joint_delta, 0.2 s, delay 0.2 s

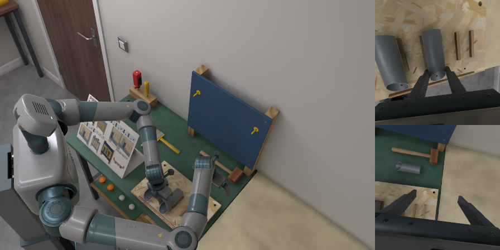R joints 86 34 -89 95 -110 77 32, 729 -166 1070, 34 4 -94, 48 -87 13, 128. L joints 70 10 -101 104 -123 70 -50, 496 -110 886, 14 -23 -96, 48 -83 27, 49. Torso joints 837. Base. Camera 287 -787 2423, 25 58 -78, 94 -33 6

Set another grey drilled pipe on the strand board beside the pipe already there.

R500500500501500500500500 L500499500499501501500510
